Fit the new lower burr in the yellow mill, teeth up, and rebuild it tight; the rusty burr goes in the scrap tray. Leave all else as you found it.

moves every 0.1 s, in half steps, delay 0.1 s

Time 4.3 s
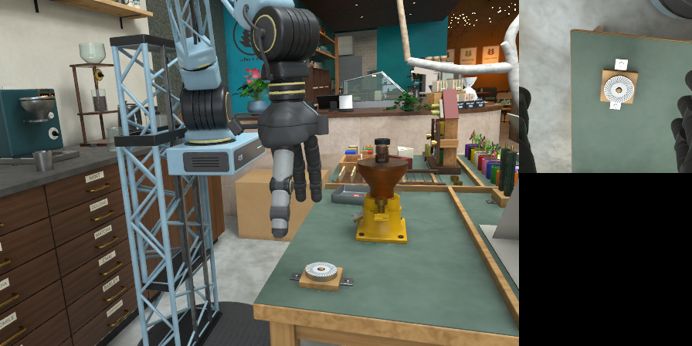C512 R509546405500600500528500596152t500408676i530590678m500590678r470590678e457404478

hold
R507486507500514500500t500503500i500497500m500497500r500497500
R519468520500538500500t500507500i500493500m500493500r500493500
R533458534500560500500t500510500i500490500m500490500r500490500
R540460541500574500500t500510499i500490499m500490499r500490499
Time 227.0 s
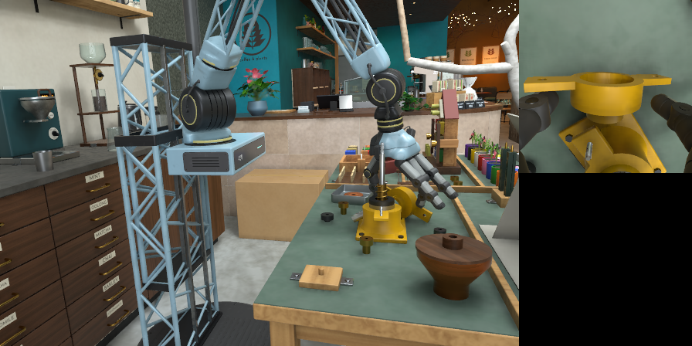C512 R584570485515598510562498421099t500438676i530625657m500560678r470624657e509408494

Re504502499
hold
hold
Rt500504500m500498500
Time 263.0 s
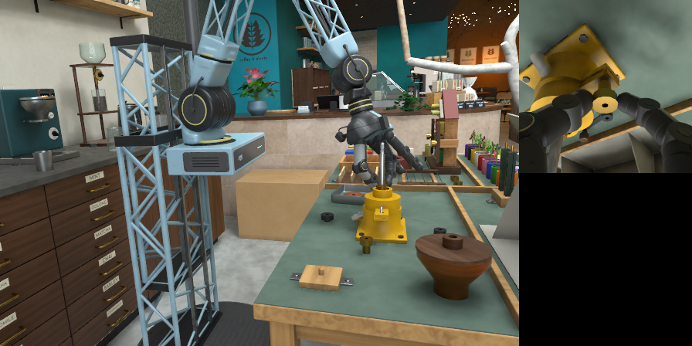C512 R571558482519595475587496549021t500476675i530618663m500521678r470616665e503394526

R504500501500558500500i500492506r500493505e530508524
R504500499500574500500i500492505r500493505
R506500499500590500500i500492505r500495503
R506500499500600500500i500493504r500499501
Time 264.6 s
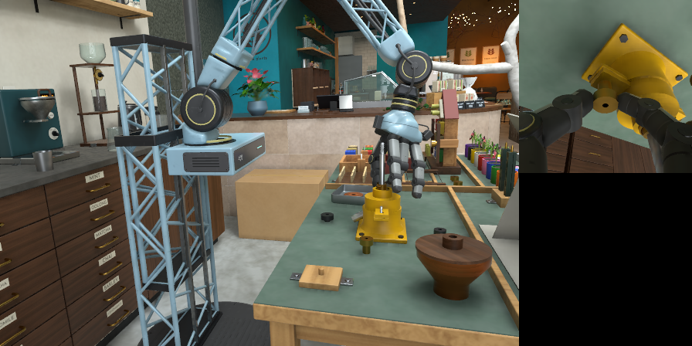C512 R573558481471595488525495403022t500476675i530594676m500521678r470603674e527406531

R498500500500458500500
R498502502500432500500t500499500r500501500
R499500504500412500500i500502499m500501500
R497498505500402500500t500496500i500504498m500504500r500502499
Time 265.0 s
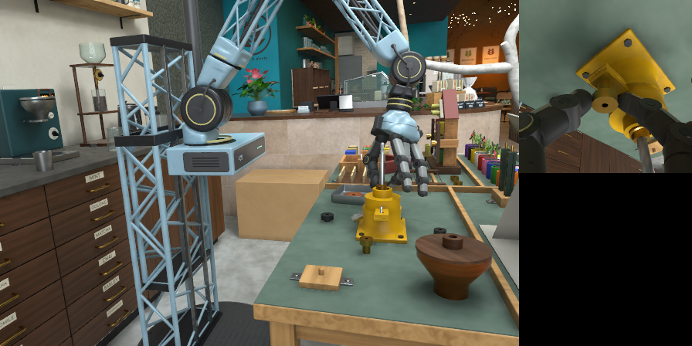C512 R572558482478595478560496420025t500474676i530596676m500523678r470604673e522402533

R494498503500400500500m500505500e449472495
R494500503500402498500m500503500
R494500501500402498500i500513492r500509494
R494500501500408500500i500516490r500507495
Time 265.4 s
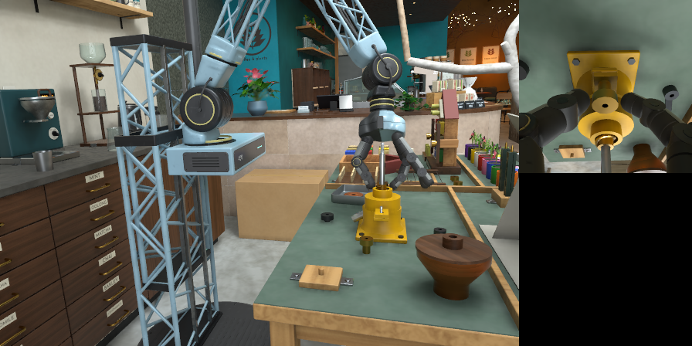C512 R572558482498595469598495481033t500471676i530599674m500527678r470606672e511397531

R496500499500414500500i500516490r500513490
R496498499500426500500i500512492r500508494
R496496499500442500500i500509493r500510492
R498498498500452500500i500507494r500507493
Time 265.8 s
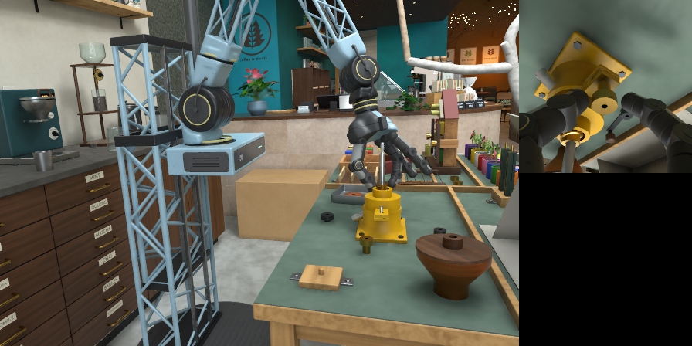C512 R571557482516595473591496540033t500470676i530618662m500527678r470618663e503394526

R500498498502454500500i500505496r500505495e474496469
R498498498502462500500r500504496
R497498496500480498500r500503497
Rr500503497
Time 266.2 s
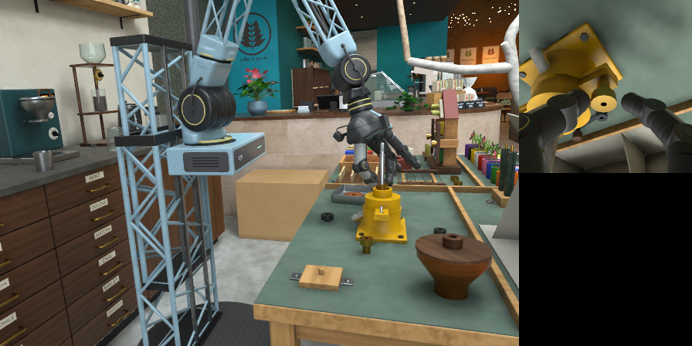C512 R571557482523595479576496564033t500471676i530624657m500527678r470620661e499393521

hold
Rr500503497
Rr500506494
Rt500500501m500499500
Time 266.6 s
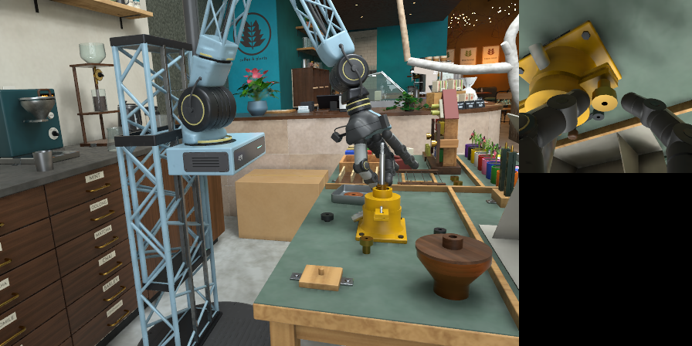C512 R571557482524595479575496566033t500471676i530624657m500527678r470618663e498393521

R500504500500502500500t500504500m500495500
hold
R502506502502504500500t500505500m500495500
R502504500502504500500t500499500m500495500
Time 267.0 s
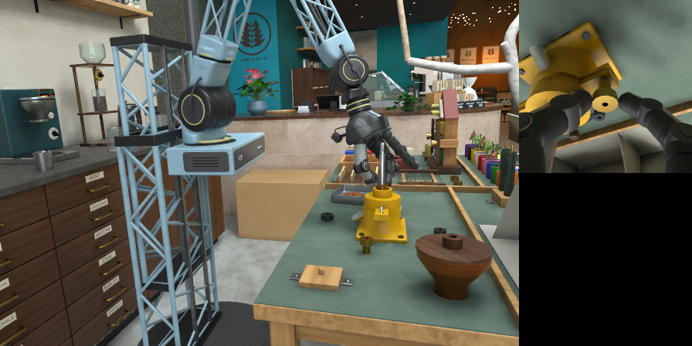C512 R571557482523595479576495565025t500474676i530624657m500523678r470619662e499393521

R502502500500506500500t500501500m500496499
R502500502500512500500t500508497i500497503m500485494r500503497
R502500502500526500500t500516494i500493506m500476489r500499501
R502500500500542500500t500519493i500493506m500473488r500496503e521504523
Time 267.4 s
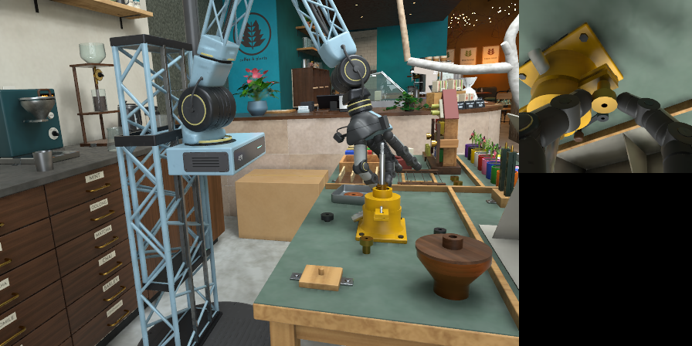C512 R571558482522595478581495559022t500475675i530623659m500521677r470618663e500394523

R502500502500550500500t500516494i500492506m500477490r500494504
R502500502500552500500t500518493i500492506m500475489r500494505
R504500501500564500500i500492506m500474489r500492505
R504500501500582500500i500492505r500492505
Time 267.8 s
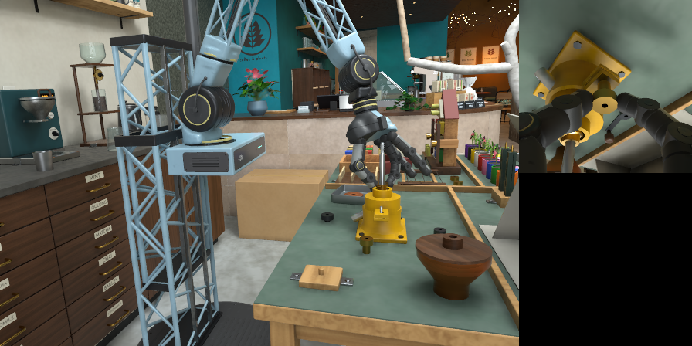C512 R572558482510595471598495518021t500476675i530612667m500520677r470610668e507395530

R506500499498594500500i500492505r500493504e547518522
R506500499498602500500r500493504
R504498497500606500500i500494504r500494503
R503500495500606500500
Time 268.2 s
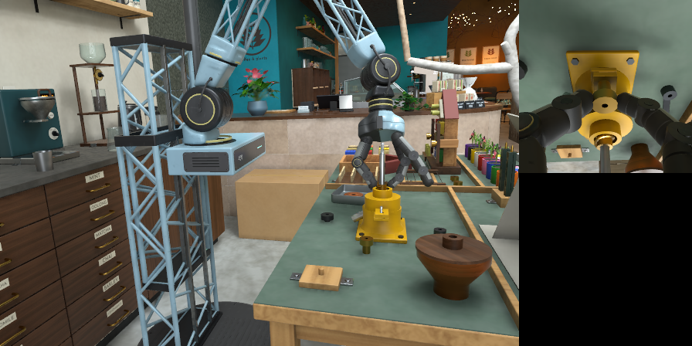C512 R572558482488595471585495447021t500476675i530604672m500520677r470601674e518400533

R503500495500606500500r500496502
R503498495500606500500i500500499r500496502
R501498496502582500500
R500500498502540500500i500500499
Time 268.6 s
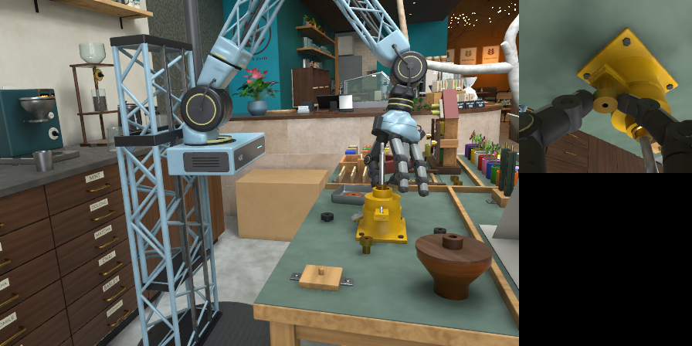C512 R573558481472595485533495406021t500476675i530601674m500520677r470597675e526404532

Ri500496502r500498500
Rt500515495i500493503m500477491r500498500
Rt500516494m500475489
R500498500500498500500t500508497i500499500m500487495
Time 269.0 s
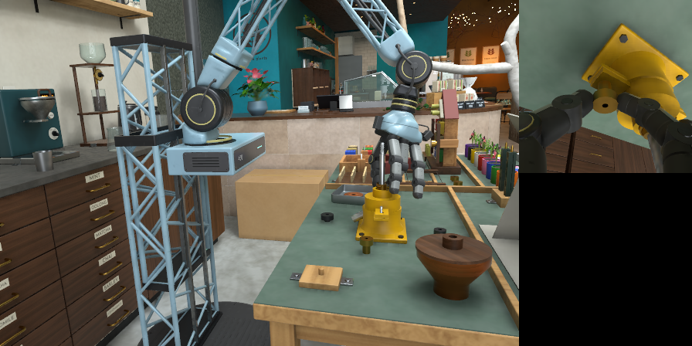C512 R573558481471595489524496403021t500476675i530597675m500521677r470594676e527406531

R500498500500496500500t500501500i500505498m500499500r500501500
R498500502500486500500t500499500m500501500
R498500502500470500500
R498500502500446500500t500499500
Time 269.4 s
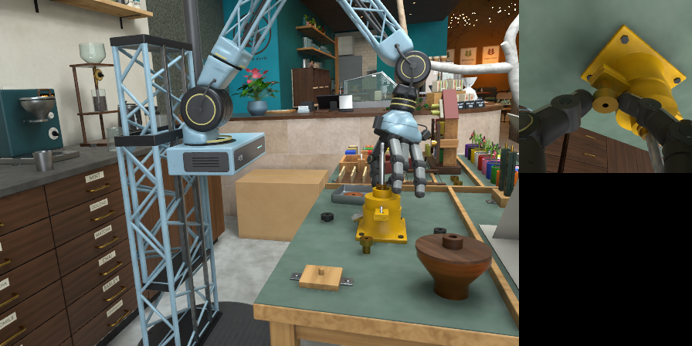C512 R572558481473595486535496406025t500475675i530600674m500523678r470595676e526405531

R499500504500420500500m500500499
R497498505498404500500t500497499m500502499
R495498505498400500500
R494500503500402500500t500498500m500502500
